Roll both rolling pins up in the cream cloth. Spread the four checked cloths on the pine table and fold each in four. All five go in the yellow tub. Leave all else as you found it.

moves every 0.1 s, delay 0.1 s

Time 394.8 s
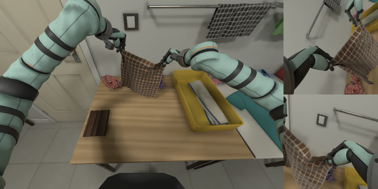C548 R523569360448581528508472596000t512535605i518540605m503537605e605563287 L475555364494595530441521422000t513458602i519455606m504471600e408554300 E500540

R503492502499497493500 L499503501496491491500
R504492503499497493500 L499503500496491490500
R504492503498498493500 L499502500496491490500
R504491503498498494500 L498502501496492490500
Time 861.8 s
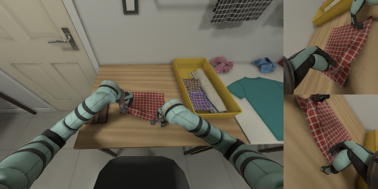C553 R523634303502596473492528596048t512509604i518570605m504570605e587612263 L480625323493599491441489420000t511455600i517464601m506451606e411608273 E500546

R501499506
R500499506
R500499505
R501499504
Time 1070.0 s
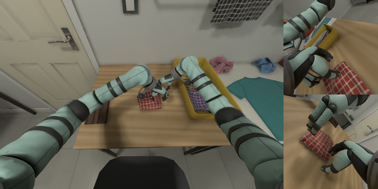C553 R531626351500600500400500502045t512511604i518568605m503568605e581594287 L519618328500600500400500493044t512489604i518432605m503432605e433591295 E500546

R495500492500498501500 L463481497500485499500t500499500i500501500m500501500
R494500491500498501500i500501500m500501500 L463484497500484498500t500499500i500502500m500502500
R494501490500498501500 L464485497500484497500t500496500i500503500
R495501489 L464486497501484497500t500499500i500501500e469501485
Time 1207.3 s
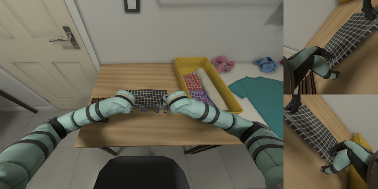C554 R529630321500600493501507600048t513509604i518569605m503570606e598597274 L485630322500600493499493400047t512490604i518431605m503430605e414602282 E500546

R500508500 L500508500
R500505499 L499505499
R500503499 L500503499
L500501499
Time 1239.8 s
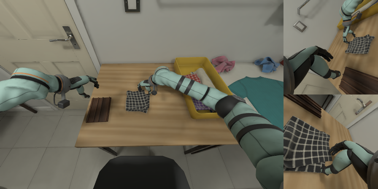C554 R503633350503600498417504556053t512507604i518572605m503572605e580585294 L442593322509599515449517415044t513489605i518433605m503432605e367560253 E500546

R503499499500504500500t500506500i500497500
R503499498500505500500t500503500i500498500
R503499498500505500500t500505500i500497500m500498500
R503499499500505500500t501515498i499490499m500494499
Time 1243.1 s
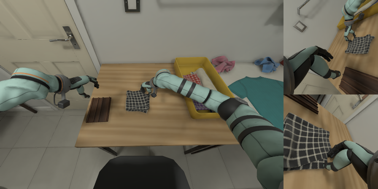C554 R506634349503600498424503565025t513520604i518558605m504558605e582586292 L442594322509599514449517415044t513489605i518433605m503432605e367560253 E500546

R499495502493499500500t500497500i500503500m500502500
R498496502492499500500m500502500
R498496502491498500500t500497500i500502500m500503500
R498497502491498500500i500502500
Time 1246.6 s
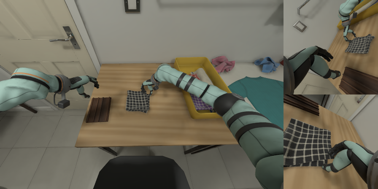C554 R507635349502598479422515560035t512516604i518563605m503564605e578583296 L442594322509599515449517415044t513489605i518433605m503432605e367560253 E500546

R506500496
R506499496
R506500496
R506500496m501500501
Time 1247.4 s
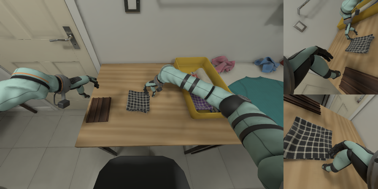C554 R511634347502598479422515560035t512516604i518563605m504564606e583583294 L442594322509599515449517415044t513489605i518433605m503432605e367560253 E500546

hold
hold
R501497499t500499500m500501500
R501493499i500501500m500502500
R501489499500499500500
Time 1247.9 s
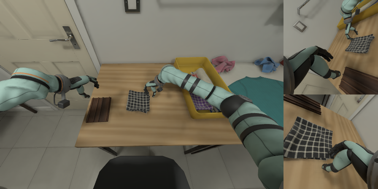C554 R512634347503598478422516560035t512516604i518563605m503564606e583583293 L442594322509599514449517415044t513489605i518433605m503432605e367560253 E500546

R499487499t500498500i500502500m500502499
R495486497502496500500i500502500
R490486495503492500500t501497500i500503500m500502500
R485486494505489501500
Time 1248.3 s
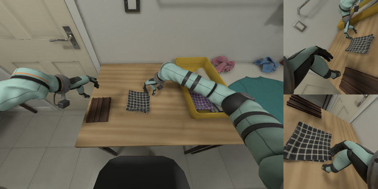C554 R510629346504598480419515557039t512514604i518565605m503566605e584581295 L442593322509599515449517415044t513489605i518433605m503432605e366560253 E500546

R481487493506487501500t500497500i500503500m500502500
R479489492506485501500
R478491491505484502500t500498500i500502500m500502500
R477494491505485502500
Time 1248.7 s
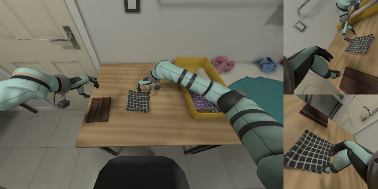C554 R501624344506599490408509539044t513511604i518568605m503568605e580580296 L442594322509599514449517415044t513489605i518433605m503432605e367560253 E500546

R475498491504486502500t500498500i500501500m500502500
R472501490504486502500i500501500m500501500
R470503489504486502500m500501500
R473504489503488502500
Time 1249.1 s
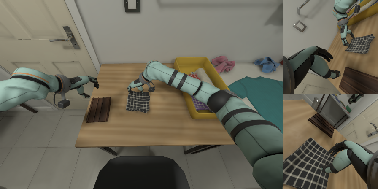C554 R489624340504600497402505518047t513509604i518569605m503569605e572581298 L442594322509599514449517415044t513489605i518433605m503432605e367560253 E500546

R479505491502489502500
R487507493501492502500
R493508495500495501500
R498507498500497500500
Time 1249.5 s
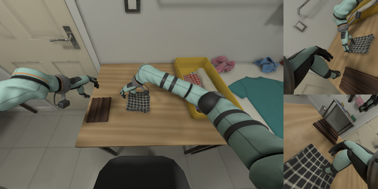C554 R480628337502600500400502504048t513509604i518569605m503570605e564584298 L443594322509599515449517415044t513489605i518433605m503432605e367560253 E500546

R500505498
hold
R501500499
hold
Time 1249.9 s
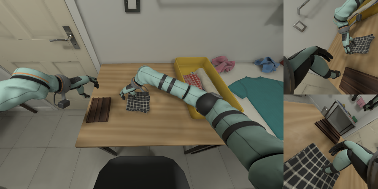C554 R480630337502600500400502502048t513509604i518569605m503570605e562585298 L443594322509599515449517415044t513489605i518433605m503432605e367560253 E500546

hold
R501500499
R501502499
R501504498
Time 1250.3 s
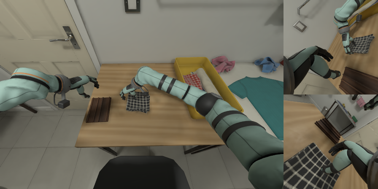C554 R480631337502600500400502502048t513509604i518569605m503570605e562585298 L443594322509599515449517415044t513489605i518433605m503432605e367560253 E500546

R502505498
R502505498
R501505499
R501504499
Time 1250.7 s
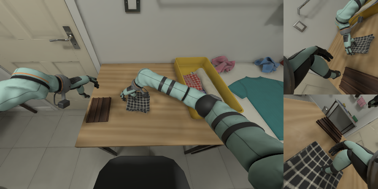C554 R480633337502600500400502502048t513509604i518569605m503570605e562587297 L443594322509599514449517415044t513489605i518433605m503432605e367560253 E500546

R501503499
hold
R501499498
hold
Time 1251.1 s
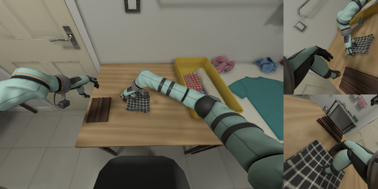C554 R480635337502600500400502502048t512509604i518569605m503570605e562588296 L443594322509599514449517415044t513489605i518433605m503432605e367560253 E500546

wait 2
R501499499
hold
R501499499
R501500499t500501500
Rt500505500i500497500m500498500
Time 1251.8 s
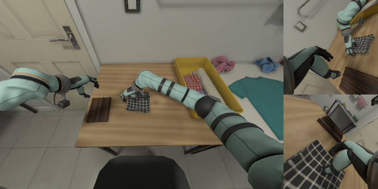C554 R480635336502600500400502502048t513509604i518569605m503570605e562588296 L443594322509599514449517415044t513489605i518433605m503432605e367560253 E500546

Rt500503500i500498500
Rt500505500i500497500
Rt501513498i500492499m500495499
Rt502521496i499487498m500493499
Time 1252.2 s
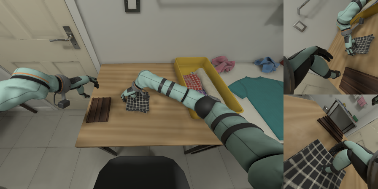C554 R480636336502600500400502502042t513513604i518567605m503568605e562588296 L443594322509599515449517415044t513489605i518433605m503432605e367560253 E500546

R501499499t501516497i499490499
R501500499t500507499m500495500
Rt499487503i501507502m500501501
Rm500503501
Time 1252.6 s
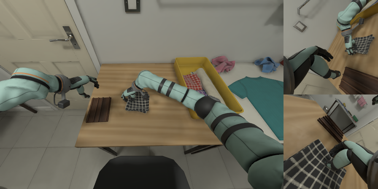C554 R480636336502600500400502502017t514529602i517556604m503561604e562588296 L443594322509599514449517415044t513489605i518433605m503432605e367560253 E500546

Rt499486502i501508501
Rt499490501i500505500
Rt500492500i500504500
Rt500494500
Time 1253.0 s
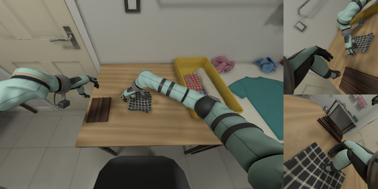C554 R480636337502600500400502502036t512515605i518564605m503564605e562588296 L443594322509599515449517415044t513489605i518433605m503432605e367560254 E500546

Rt500499500i500499500m500498500
Rt500507500i500497500
Rt501516498i500492499m500496499
Rt502524495i499487498m500494499
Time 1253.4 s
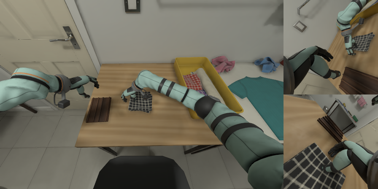C554 R480636337502600500400502502037t512513604i518564605m503563605e562588296 L443594322509599515449517415044t513489605i518433605m503432605e367560254 E500546

Ri499489498m500494499
Rt501510497
R501499499t499488503i501504501m500500501
Rt498483504i501506502
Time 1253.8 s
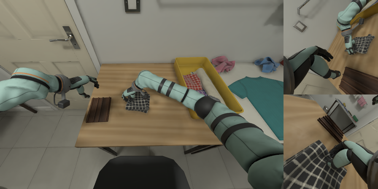C554 R480636336502600500400502502007t514534600i517552604m503557604e562588296 L443594322509599514449517415044t513489605i518433605m503432605e367560253 E500546

R502500499t499488504i501504502m500500501
Rt500499501i500500501
Rt501509498i500495499m500498499
R501500499t501517495i499489497m500494498
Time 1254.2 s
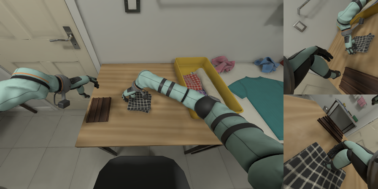C554 R480636337502600500400502502020t513524604i518556605m503557605e562588296 L443594322509599515449517415044t513489605i518433605m503432605e367560254 E500546

Rt502520493i499487496m500493498
R501500499t501513496i500492497m500495499
Rt501506498
Rt500502500i500497499
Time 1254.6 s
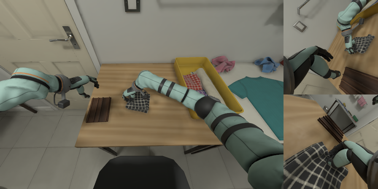C554 R480636336502600500400502502001t514537601i517549603m503551603e562588296 L443594322509599514449517415044t513489605i518433605m503432605e367560253 E500546

Rt500499501i500498500m500500501
R501500499t500497502i500500501
Rt500496502m500501501
Rt499496502i500501501
Rt499496502
Rt499495502
Rt499494502i500501501m500499501
Rt500498501m500500501
R502500500t500503499i500497499m500498499
Rt501507498i500495498m500497499
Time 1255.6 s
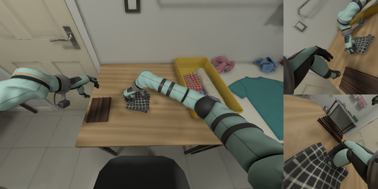C554 R480636337502600500400502502004t513534603i518549605m503552605e562588296 L443594322509599515449517415044t513489605i518433605m503432605e367560254 E500546

Rt501507498i500494498
Rt501513495i499491497m500495498
Rt502518491i499487494m500493497
Rt503526485i499482491m501490495
Rt504527484i499481490m501490495
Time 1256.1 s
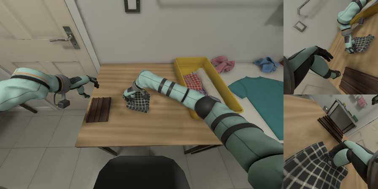C554 R480636337502600500400502502001t514536603i517547605m503550605e562588296 L443593322509599515449517415044t513489605i518433605m503432605e367560254 E500546

Rm501490495
R501500499i500480490
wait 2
R501499499m500489495
R501498499t504527484
R501497499
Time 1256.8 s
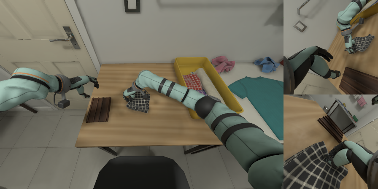C554 R480636337502600500400502502000t513536603i517548605m503549604e562588296 L442594322509599515449517415044t513489605i518433605m503432605e367560254 E500546

R501497499
R501495499
R501494499i500479490
R502493499
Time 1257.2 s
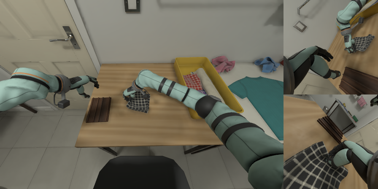C554 R480634336502600500400502502000t513536603i517548605m502548604e562588296 L443593322509599515449517415044t513489605i518433605m503432605e367560253 E500546

R502491499
R502489499t504528484
R502488499
R502486499
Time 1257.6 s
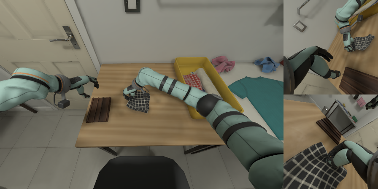C554 R481632337502600500400502502000t513536603i517548605m502548604e563586297 L443593322509599515449517415044t513489605i518433605m503432605e367560253 E500546

R503485499i500478489
R504484499
R505483499
R506482498
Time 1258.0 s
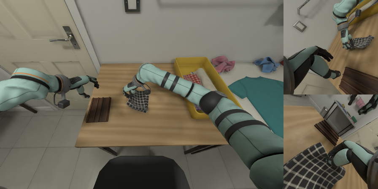C554 R482625337502600500400502502000t513536603i517548605m502548604e565583298 L443594322509599514449517415044t513489605i518433605m503432605e367560253 E500546

R507482499m502490496
R508482499
R510481499
R511480499t504529483m500490495
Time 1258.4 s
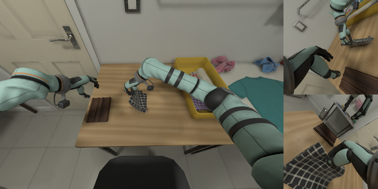C554 R485617336502600500400502502000t514536603i517548605m504548604e568580300 L443594322509599514449517415044t513489605i518433605m503432605e367560253 E500546

R512481499
R513481499
R514481499
R514481499
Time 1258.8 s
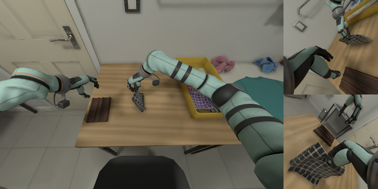C554 R490609336502600500400502502000t514536603i517548605m503548604e573575300 L443594322509599514449517415044t513489605i518433605m503432605e367560253 E500546

R513480499
R513481499
R512481499
R510480499
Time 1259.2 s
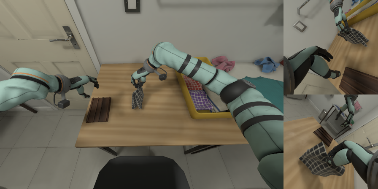C554 R496601336502600500400502502000t514536603i517548605m503548604e578571300 L442594322509599514449517415044t513489605i518433605m503432605e367560253 E500546

R508481499
R506483498
R505485499
R503490499
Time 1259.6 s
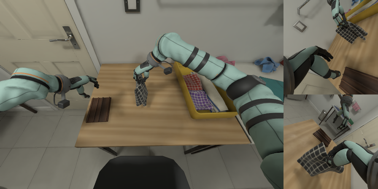C554 R499594336502600500400502502000t514536603i517548605m503548604e581566301 L442594322509599514449517415044t513489605i518433605m503432605e367560253 E500546

hold
hold
hold
hold
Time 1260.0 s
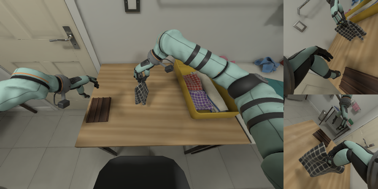C554 R499592336502600500400502502000t514536603i517548605m503548604e582565301 L442594322509599514449517415044t513489605i518433605m503432605e367560253 E500546

hold
hold
hold
hold
